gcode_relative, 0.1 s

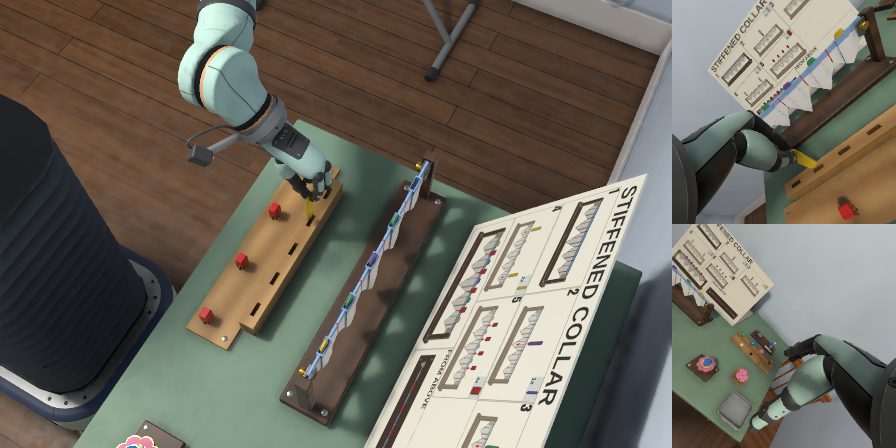R 468 -287 383, 0 0 -100, 100 0 0, 81, tips 13 -10 103, 18 89 104, 3 90 105. L 568 201 106, 8 -1 -100, -99 -11 -8, 0, tips 12 -36 104, 14 -46 105, 5 -37 58. Camera 819 -183 904, -22 40 -89, 88 48 0

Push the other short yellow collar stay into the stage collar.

T2 G91 G1 X-0.1 Y0.0 Z1.3
